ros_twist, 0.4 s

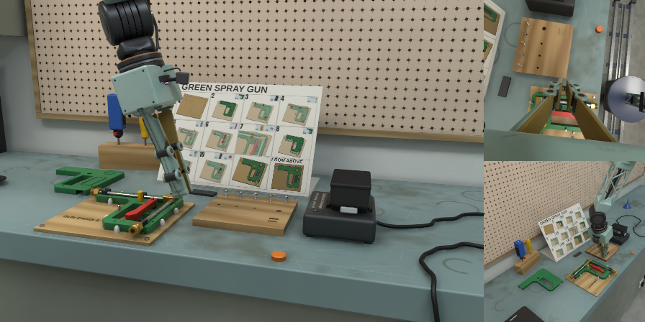R 736 -50 87, 0 -30 -95, -100 0 -1, 10. Camera -65 -394 349, 94 25 -24, 26 -97 1

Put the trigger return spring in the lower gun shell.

twist: {linear: {x: -0.023, y: 0.133, z: -0.041}, angular: {x: 0.00, y: 0.00, z: 0.00}}
gripper: {position: 0.000}
